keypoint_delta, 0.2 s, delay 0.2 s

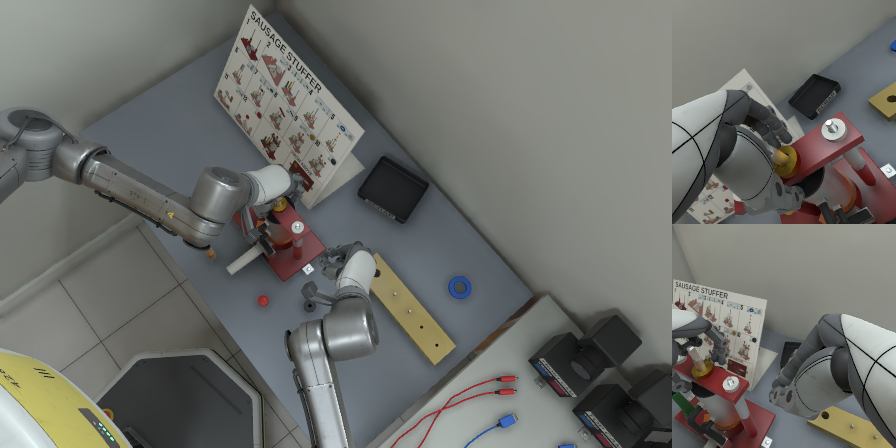R 55 1041 274, -44 82 37, 65 0 76, 0, tips 17 41 134, 19 53 135, 7 47 74, -11 44 66. L -47 1103 399, 0 100 0, -78 0 -63, 52, tips 13 -16 134, 26 -84 135, 7 -85 135, -11 -43 71. Base. Camera 1340, 6 95 31, 100 -7 0

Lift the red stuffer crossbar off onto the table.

R500500500t501504498i501501500m500500500r500500501 L500500500505501505493501496t501495500i500505500m500505500r500500500 B500500500
